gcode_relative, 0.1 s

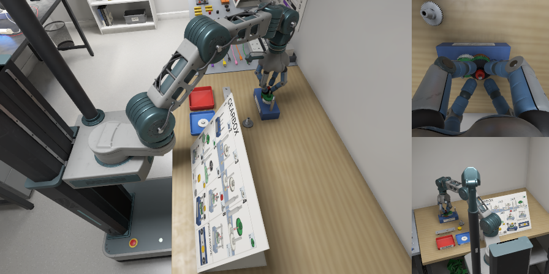R 658 217 957, 0 0 -100, 70 71 0, 25, tips 0 -22 158, 22 0 158, 0 22 157, -22 0 157. Base. Camera 372 -467 1553, 1 61 -80, 99 -9 -5

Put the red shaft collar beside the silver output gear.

G91 G1 X0.0 Y0.0 Z0.0 A0.0 B0.0 C0.0 S25.2
